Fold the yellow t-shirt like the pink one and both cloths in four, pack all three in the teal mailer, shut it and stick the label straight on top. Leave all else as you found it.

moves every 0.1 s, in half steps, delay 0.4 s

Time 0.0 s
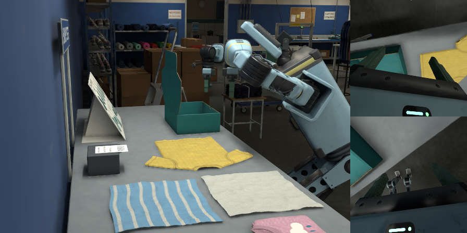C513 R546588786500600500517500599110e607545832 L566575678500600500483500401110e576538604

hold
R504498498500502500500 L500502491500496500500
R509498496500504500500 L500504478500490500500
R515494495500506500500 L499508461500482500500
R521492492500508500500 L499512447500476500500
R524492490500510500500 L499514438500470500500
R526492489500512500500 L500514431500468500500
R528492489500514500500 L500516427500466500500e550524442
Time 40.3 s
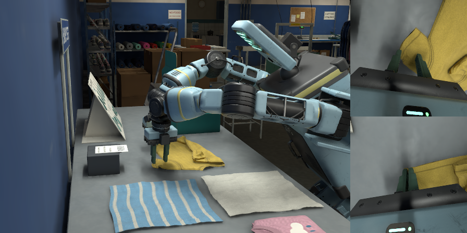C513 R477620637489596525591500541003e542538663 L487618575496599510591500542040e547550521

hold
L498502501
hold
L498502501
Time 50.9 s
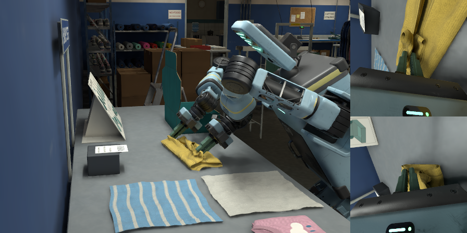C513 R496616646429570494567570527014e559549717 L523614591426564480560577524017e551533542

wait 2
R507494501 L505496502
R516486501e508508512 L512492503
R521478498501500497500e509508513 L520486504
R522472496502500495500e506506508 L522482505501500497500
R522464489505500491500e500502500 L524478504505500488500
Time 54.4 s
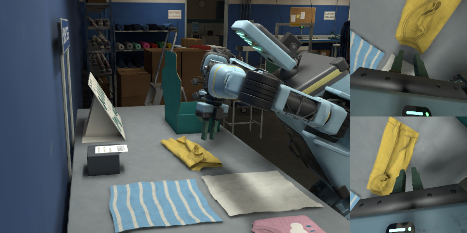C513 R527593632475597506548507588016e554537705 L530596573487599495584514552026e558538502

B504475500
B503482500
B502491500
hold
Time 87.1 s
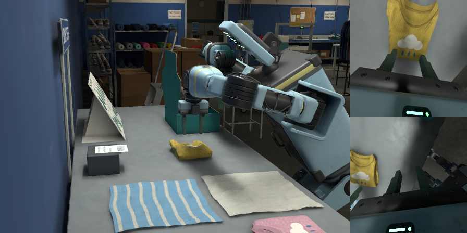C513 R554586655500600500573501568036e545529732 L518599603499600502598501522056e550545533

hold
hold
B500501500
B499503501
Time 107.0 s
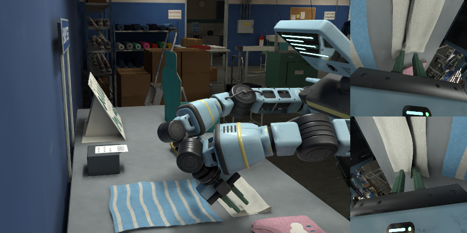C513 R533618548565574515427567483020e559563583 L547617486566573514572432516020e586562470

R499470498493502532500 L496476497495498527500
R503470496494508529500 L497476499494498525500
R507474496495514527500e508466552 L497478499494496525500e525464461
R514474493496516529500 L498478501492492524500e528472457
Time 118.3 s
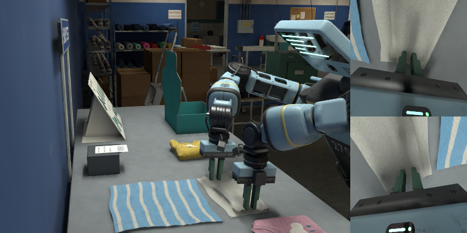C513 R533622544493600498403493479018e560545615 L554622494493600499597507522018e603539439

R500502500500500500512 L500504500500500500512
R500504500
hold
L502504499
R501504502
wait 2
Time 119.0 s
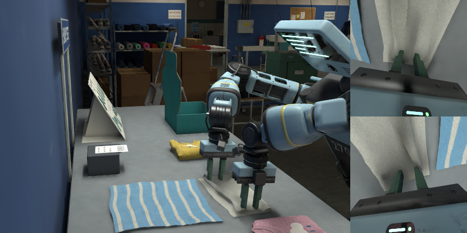C513 R533622544493600498403493479029e560545615 L554622494493600499597507522030e603539439

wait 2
L500502500
R497504499500500500513 L503502501500500500490
R490504498 L510504502500502500490
R488504499 L510504502
L504502500500500500497
R497504499
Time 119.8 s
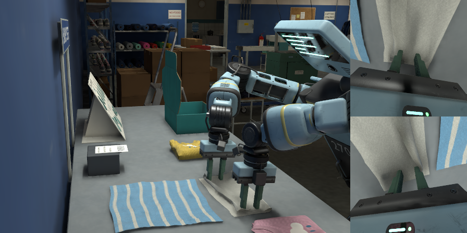C513 R533622544493600498403493479030e560545615 L554622494493600499597507522030e603538439

hold
hold
hold
hold
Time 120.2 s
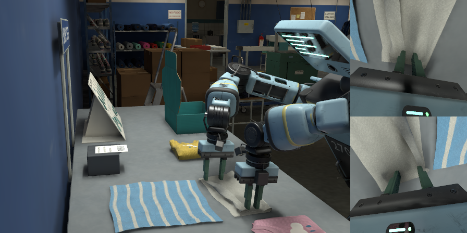C513 R531622544493600498403493479043e560546615 L556622494493600499597507522017e604538439

R496504500500500500513 L503502501500500500492
R490504498 L508504503
R488504497 L508502503
L504502500500500500497
hold
L498502501500500500508
hold
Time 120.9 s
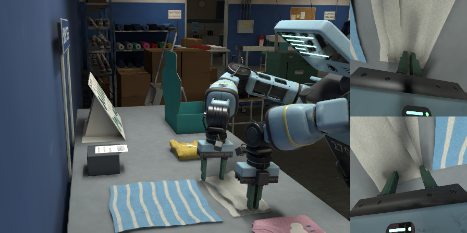C513 R530622544493600498403493479056e560546614 L557622494493600499597507522007e604538439

L500502500
hold
hold
R497504499501500502510 L500504500501500497500
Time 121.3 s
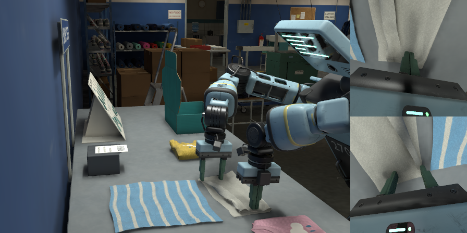C513 R530622544494600498402493479056e560546614 L557622495493600499597507522006e604538438

R493504499 L500504500501498493500
R490506498 L500504500502498490500
hold
R497504499
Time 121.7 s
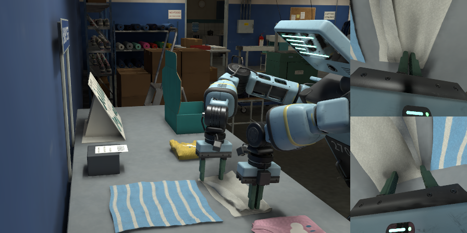C513 R530622544494600498403493479057e560546614 L557622495493600499597507522006e604538438

L500504500
hold
hold
L497504499500500500512
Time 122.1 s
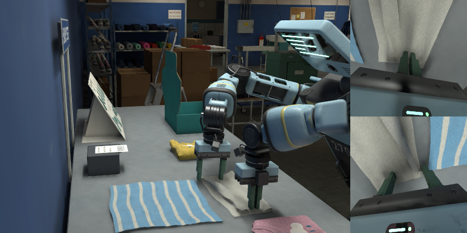C513 R528622543493600499403493479066e559547613 L557622494498600500597502523006e603539439

L493506499
L492506497
L495506498
hold
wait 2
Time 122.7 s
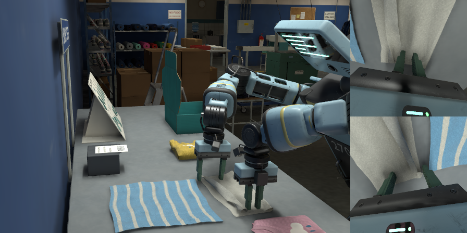C513 R528621543493600499403493479066e559547613 L557622494498600500597502523018e603539439

hold
L495504498500500500512
L490504498
L492506497
hold
L497504499
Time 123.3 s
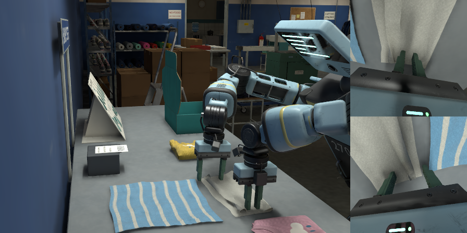C513 R528621543493600499403493479066e559547613 L556622494498600500597502523018e603540439

hold
hold
hold
hold
R498484501498498501500
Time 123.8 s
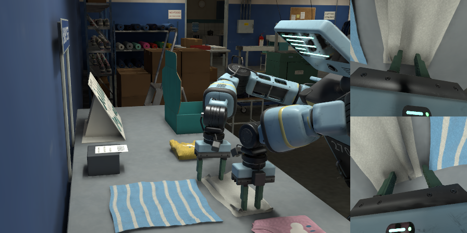C513 R528621543493600499403493479066e559547613 L555622494498600500597502523030e602540439

R498468501
R497474499
hold
R500500500
hold
R500500500500500500460
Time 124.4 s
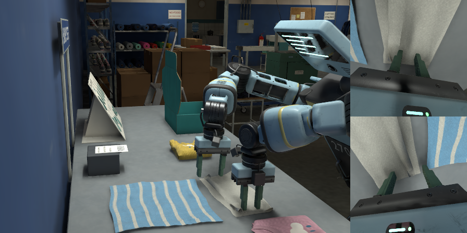C513 R528617543493600498403493478066e560545614 L555622494498600500597502523030e602540439

R509502500500500500460
R522502500499500498460
R527502500501500497466
R527504500
R527504500
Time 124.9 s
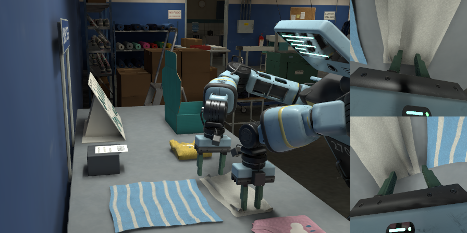C513 R528617543493600498403493478056e560545614 L555622494498600500597502523030e602540439

R524504499501498497500e504490503
R515502499
hold
hold
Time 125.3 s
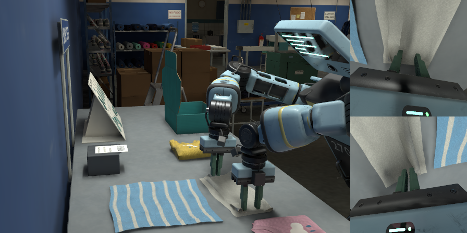C513 R534618544494600498403494478006e560545615 L555622494498600500597502523030e602540439

hold
R499504498
R499508498
R496512497500502500500
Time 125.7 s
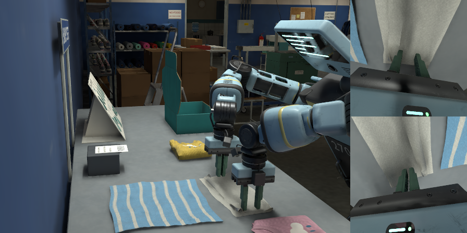C513 R537618544495600499403495477006e561543616 L555622494498600500597502523030e602540439

R496514497
R498514496
R498514496
R497512499
R497508499
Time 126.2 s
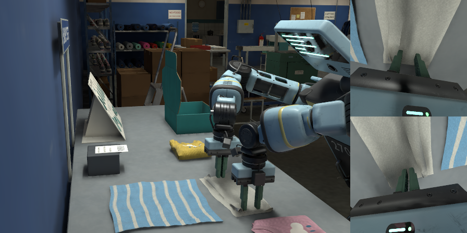C513 R537620543495600499403495478006e560544615 L555622494498600500597502523030e602540439

hold
R500506500
hold
hold
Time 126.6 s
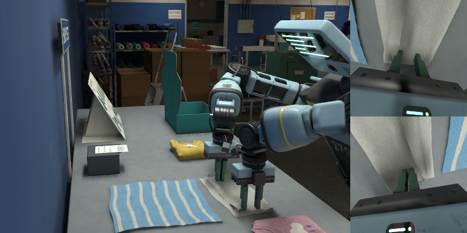C513 R537622543495600499403495478006e560546614 L555622494498600500597502523030e602540439

R500504500
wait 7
R496504500500500500512 L495504498499502503510
R490504498 L490502498
R490504498 L490502498499502503500
hold
hold
hold
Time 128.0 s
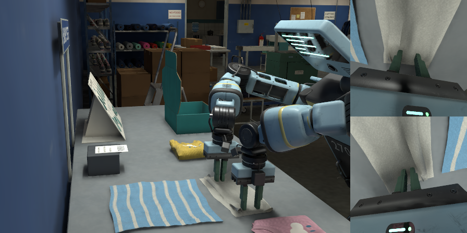C513 R536622543495600499403495478016e560546614 L555622494497600499598503522038e602540439

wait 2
R496504500500500500511 L495504498501498502511
R490504498 L489502496499498503500
R492504497 L489502496
R495504498 L495504498499500503500
hold
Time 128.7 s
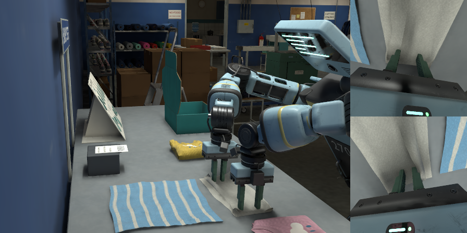C513 R535622542495600499403495478018e560546614 L554622494497600499598503521040e602540440

hold
hold
hold
R497504499501500502510 L496504500501500502511
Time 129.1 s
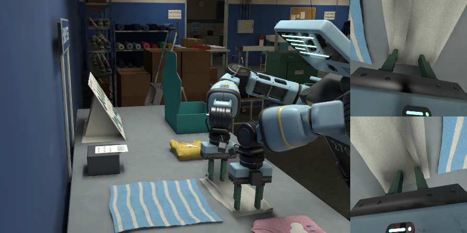C513 R534622542495600499403495478029e559547613 L552622493496600499597504522051e602540440

R493504499 L490502498
R490504498 L490502498
hold
hold
hold
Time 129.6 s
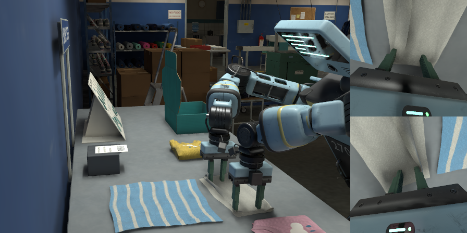C513 R533622542495600499403495478035e559547613 L552621493495600499597505522062e602540440

hold
hold
hold
R496504500498500501509 L496502500499500503511
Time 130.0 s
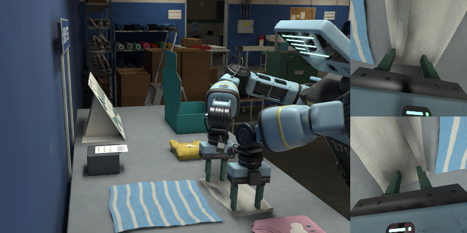C513 R533622542495600499403495478039e559547612 L551621493495600499597505522062e602540440

R493504499 L490502498500500504500
R493504499500500500500 L490504498
R496504500
hold
L497504499
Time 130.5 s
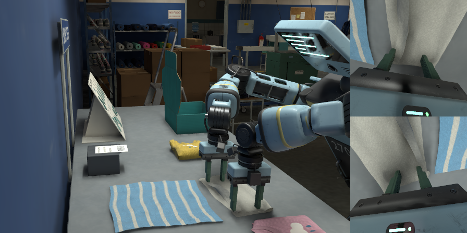C513 R532622542495600499403495478044e559547613 L551621493495600499597505522070e602540440

hold
hold
hold
L498482501
L497468499
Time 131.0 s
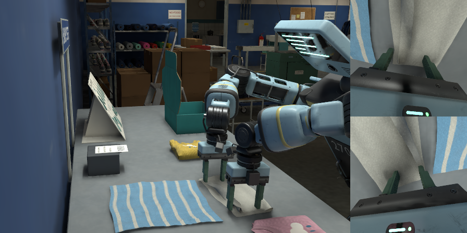C513 R531622541495600499403495478048e559547612 L550621493494600499597506522074e602541440

L498474501
L500492500
hold
hold
L500500504500506500462
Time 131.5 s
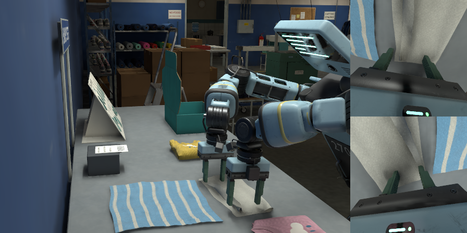C513 R531622541495600499403495478048e559547612 L550617493493600499597507522073e602539440

L501500511500512500500
L502502517500520500500
L502502521499524498500
L502502526501528497500
L502502528501530497500
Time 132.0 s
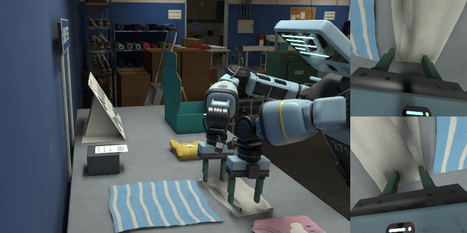C513 R531622541495600499403495478048e559547612 L550617493493600499598507519061e603539440

L502502528502532499500
L502500528502532499500
L502502528501532497500e492500515
L502500528501532497500
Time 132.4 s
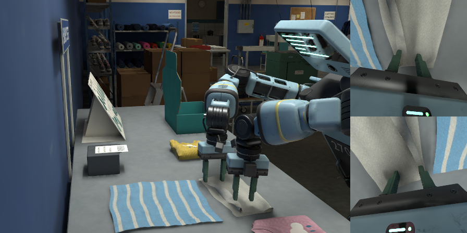C513 R531622541495600499403495478048e559547612 L550617498494600501600506500035e601540442

L502500528502532499500
L502502528502530499500
L503502525501528497500
L502502523501526497500
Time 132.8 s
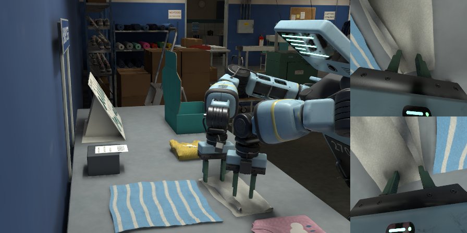C513 R531622541495600499403495478048e559547612 L551617504496600503597505476035e599541444

L503502519499522498500
L502500513500516500500
L499500507
hold
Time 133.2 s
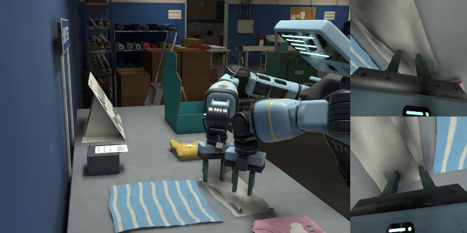C513 R531622541495600499403495478048e559547612 L552617510498600504589504455035e597543447

hold
L500500500
hold
L500504500
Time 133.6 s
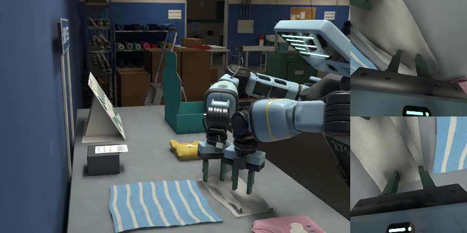C513 R531622541495600499403495478048e559547612 L552617512498600505585504447035e596544449

L500508500
L498514501
L496516502502502499500
L493512499
L488506497
L482504495
L480502496
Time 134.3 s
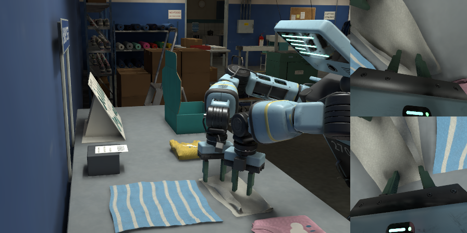C513 R531622541495600499403495478048e559547612 L552619513498600505585504447035e595545449

L480500496
L480500496
L479500494
L479500494
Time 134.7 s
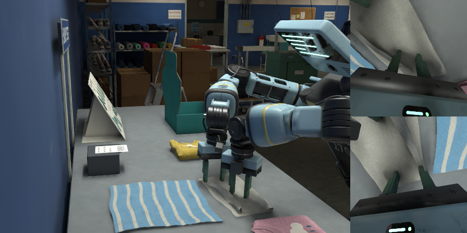C513 R531622541495600499403495478048e559547612 L549621512499600505584504446035e594547450

L479500494
L480500492
L481500489
L485500487
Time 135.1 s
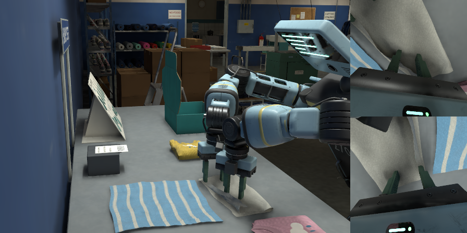C513 R531622541495600499403495478048e559547612 L545621511499600506584504446035e594548451

L491500487
L498500483
L504502480e505494488
L506500479e507490488
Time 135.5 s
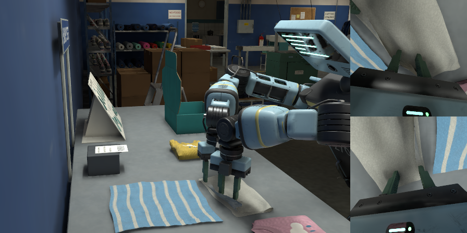C513 R531622541495600499403495478048e559547612 L541621509499600506584504446035e593549452

L506500481
L506502481
L506500479
L506500479
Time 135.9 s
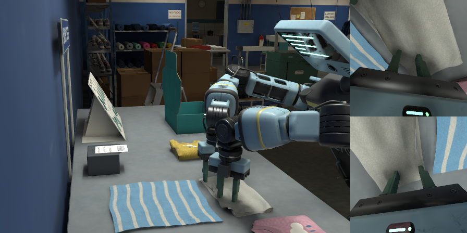C513 R531622541495600499403495478048e559547612 L540621506499600505584504446035e594549450

L506500479
L506500481
L506500481499500498500
L506500479
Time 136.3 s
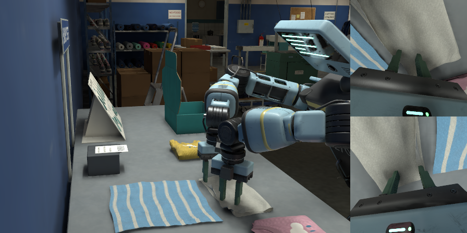C513 R531622541495600499403495478048e559547612 L542621502499600506584504446035e596548446

L504500480
L505500482
L506500481
L506502479
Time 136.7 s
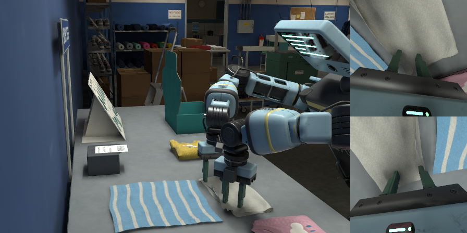C513 R531622541495600499403495478048e559547612 L543621497499600505584504446035e597548443

L506502479
L504500480
L505500482
L506500481
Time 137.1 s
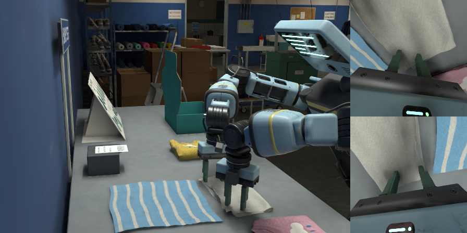C513 R531622541495600499403495478048e559547612 L544621493499600505584503446035e599548439

L506500479
L504500480
L505500482
L504500485
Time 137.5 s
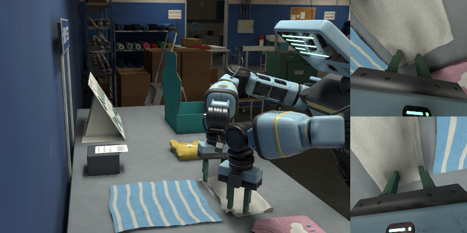C513 R531622541495600499403495478048e559547612 L545621489499600505584503446035e601548436

L503500488
L502502490
L502502495
hold
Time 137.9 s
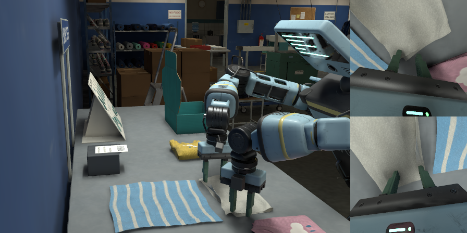C513 R531622541495600499403495478048e559547612 L547621485499600505584504446035e604549433

hold
hold
R498494501 L500488500
R498484501 L500474500e504482503
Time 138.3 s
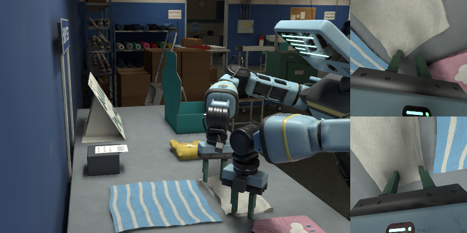C513 R531622541495600499403495478048e559547612 L547621483499600505584503446035e605549431

R500470500 L500464500500498500500e506474504
R503462501500502500500 L500460500500494500500e505480502
R503462501500512500500 L498466501500482500500e504484503
R502468499500522500500 L497474499500472500500e503482505
R505474497501526497500 L498480501497468499500
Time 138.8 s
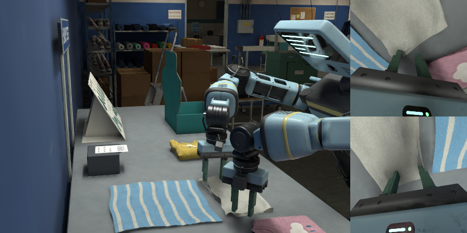C513 R531620541495600499403495478048e559547612 L547618483499600505584503446035e605547432

R508476498501526497500 L496480502497466499500
R510476497499528498500 L496484502499468498500
R514478497499528498500 L495486503499468498500
R519480497501528497500 L493486504497466499500
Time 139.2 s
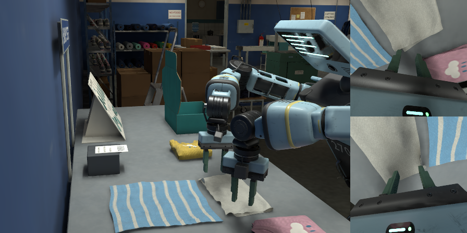C513 R532613541495600499401495487048e561543613 L547611483499600505590503457035e606543432

R521482497501528497500e507480496 L494486505498466501500
R522484494499528498500e509476496 L494490505500468500500
R526486494499528498500 L492490506499468498500
R529486495502528499500 L490492507497466499500
